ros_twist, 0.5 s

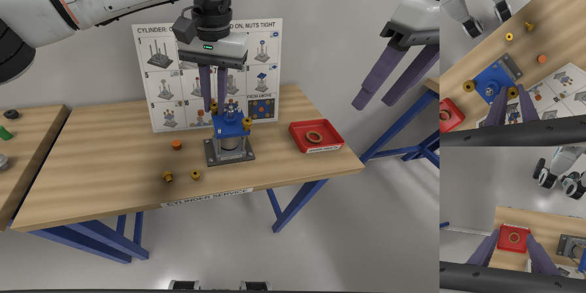R 463 -322 198, 0 0 -100, -19 98 0, 62. L 511 17 140, 0 0 -100, 31 95 0, 23. Base. Head 0 50. Camera 146 1 425, 64 1 -77, 1 -100 0

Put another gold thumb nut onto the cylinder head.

right_twist: {linear: {x: 0.000, y: 0.000, z: 0.000}, angular: {x: 0.00, y: 0.00, z: 0.00}}
right_gripper: {position: 0.062}
left_twist: {linear: {x: 0.000, y: 0.000, z: -0.001}, angular: {x: 0.00, y: -0.01, z: -0.71}}
left_gripper: {position: 0.038}
cmd_vel: {linear: {x: 0.000, y: 0.000}, angular: {z: 0.000}}
head: {pan: 0.00, tilt: 0.00}
